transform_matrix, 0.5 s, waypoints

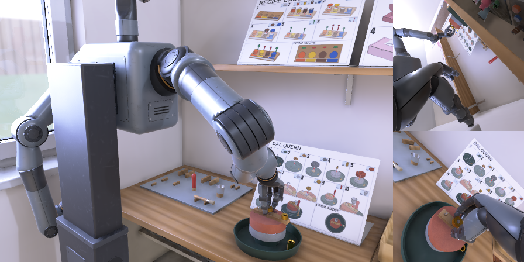R 337 -329 128, -1 -1 -100, 99 12 -1, 28, tips 16 25 124, 26 70 125, 6 69 124, -13 40 63. L 90 266 114, 88 34 32, -28 94 -22, 96, tips 17 13 122, 29 -106 123, 6 -107 125, -18 -107 121. Base. Camera -547 -793 614, 73 64 -23, 66 -75 0
right matrix: -0.119 0.993 -0.007 0.337 0.993 0.119 -0.012 -0.329 -0.011 -0.008 -1.000 0.128; gripper: 0.028; thumb: 0.016 0.025 0.124; index: 0.026 0.070 0.125; middle: 0.006 0.069 0.124; ring: -0.013 0.040 0.063
left matrix: 0.376 -0.279 0.884 0.090 -0.103 0.935 0.339 0.266 -0.921 -0.219 0.323 0.114; gripper: 0.096; thumb: 0.017 0.013 0.122; index: 0.029 -0.106 0.123; middle: 0.006 -0.107 0.125; ring: -0.018 -0.107 0.121
base: 0.000 0.000 0.000

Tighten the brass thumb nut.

right matrix: -0.315 0.949 -0.003 0.337 0.949 0.315 0.000 -0.329 0.001 -0.003 -1.000 0.130; thumb: 0.017 0.024 0.123; index: 0.025 0.070 0.125; middle: 0.006 0.070 0.125; ring: -0.013 0.040 0.066
left matrix: 0.375 -0.280 0.884 0.091 -0.104 0.935 0.340 0.265 -0.921 -0.219 0.321 0.114; index: 0.029 -0.106 0.124
base: 0.000 0.000 0.001
